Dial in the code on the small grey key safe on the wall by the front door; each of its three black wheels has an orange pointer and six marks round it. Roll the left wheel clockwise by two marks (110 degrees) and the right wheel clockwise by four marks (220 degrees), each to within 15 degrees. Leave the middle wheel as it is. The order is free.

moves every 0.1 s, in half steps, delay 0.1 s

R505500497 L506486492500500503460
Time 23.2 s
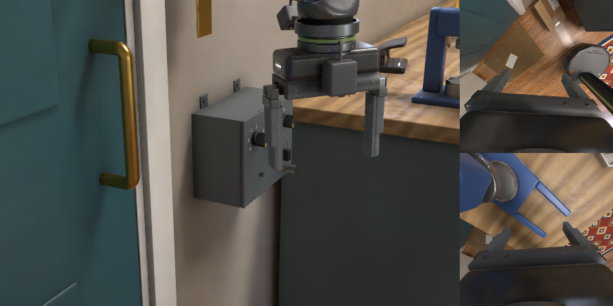C520 R646562559501600500596499529110e702515509 L531565429504600500595496530110e568454394

L491488511504500514460
R505498497 L500502536511500522460
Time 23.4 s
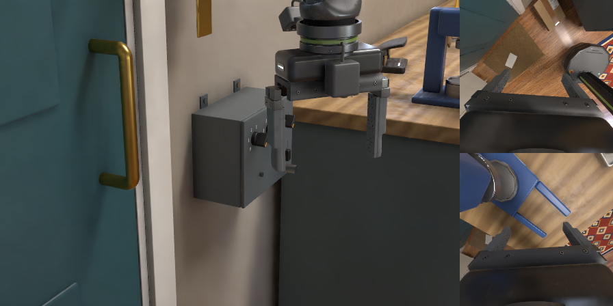C520 R646562559501600500596499529110e702515509 L529564429502600500595498530110e568454393

L503516559515500533500
L504524578521498540460
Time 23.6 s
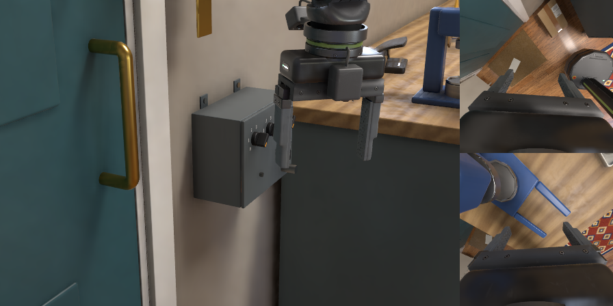C520 R646562559501600500596499529110e702515509 L529567435493600504595505530088e568457391

L505528589525498546460
L503530592525498549460
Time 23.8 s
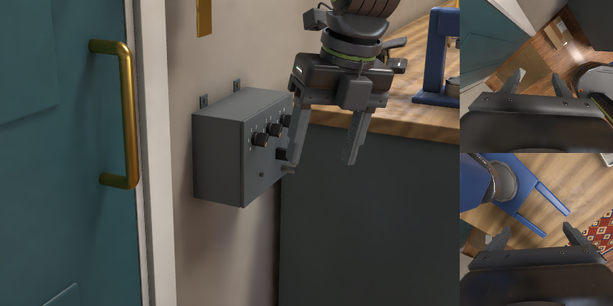C520 R646562559501600500596499529110e702515509 L529570444478597512593517531059e570467386

L502530597528498551472
L500528598528498554500
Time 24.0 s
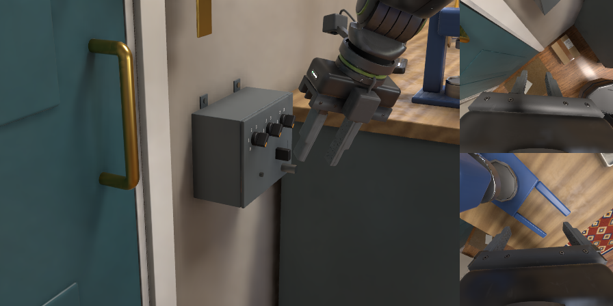C520 R646562559501600500596499529110e702515509 L529573455461589522589531535030e574484382

L501526594530498555500
L500524585530498555500
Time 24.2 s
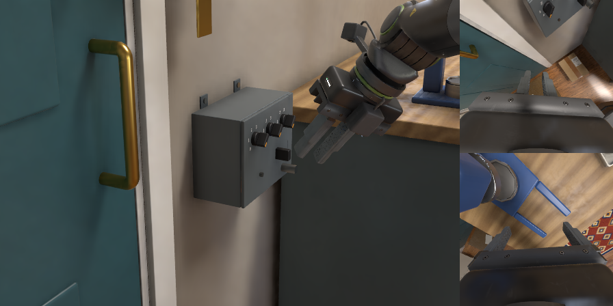C520 R646562559501600500596499529110e702515509 L528576466443576531581544540024e581504383

L501520575528498554500
L501516565524500550500
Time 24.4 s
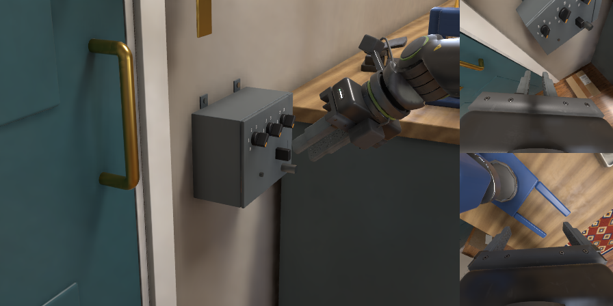C520 R646562559501600500596499529110e702515509 L527578475429559538570554547024e590522387

L502514555522500546500
L502510545520500542500
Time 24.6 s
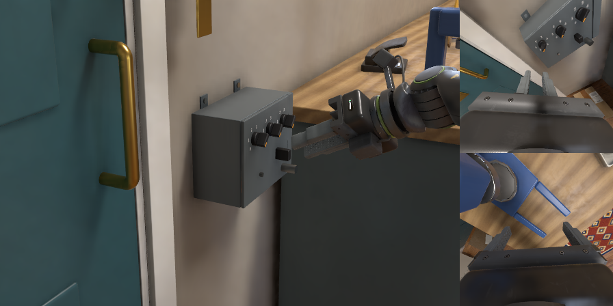C520 R646562559501600500596499529110e702515509 L527579483420542542559561552024e599533393

L503508538518500538500
L501506534519500536500
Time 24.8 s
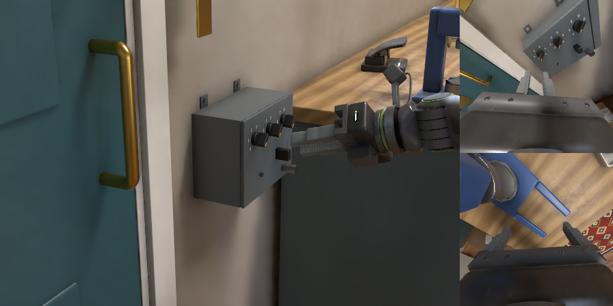C520 R646562559501600500596499529110e702515509 L526580488414526544549565557024e606540399

L501504534521500538500
L503500528515502530500
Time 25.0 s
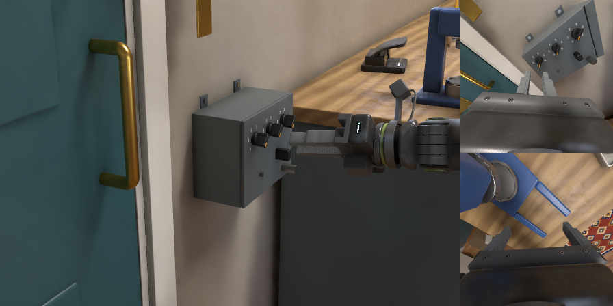C520 R646562559501600500596499529110e702515509 L526580491412510545540567563024e610544406

L506496515506502515500
hold
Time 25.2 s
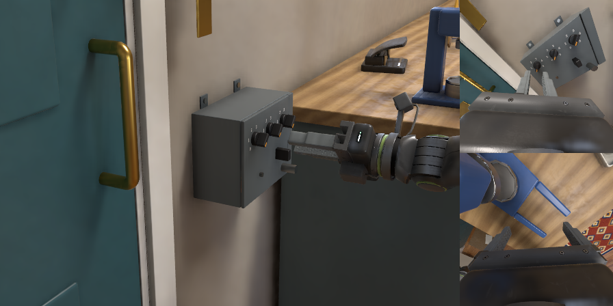C520 R646562559501600500596499529110e702515509 L526581495411500546534567565024e611547412

hold
hold
